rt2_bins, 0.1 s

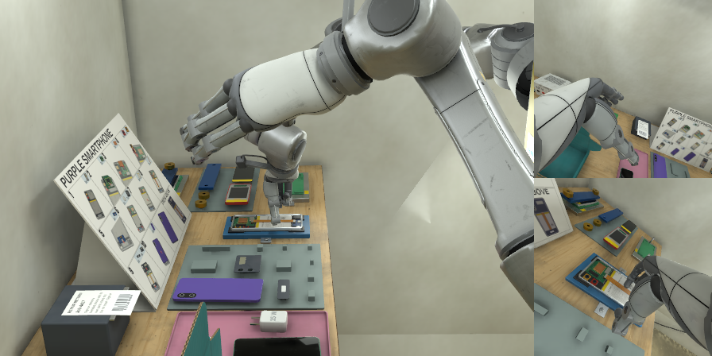R 577 -328 44, 5 6 -100, -1 -100 -6, 29, tips 15 20 123, 17 82 125, 7 47 80, -11 44 71. L 612 264 441, 33 -71 -62, -89 -45 5, 104, tips 9 10 133, 25 -112 135, 7 -113 135, -11 -113 131. Base. Camera 580 985 653, 1 -93 -36, -100 1 -4

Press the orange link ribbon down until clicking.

0 128 128 128 128 129 128 167 128 128 128 128 128 128 128 128 128 128 128 128 128 128 128 128 128 128 0 128 128 128 128 128 128 128 128 128 128 128 128 128 128 128
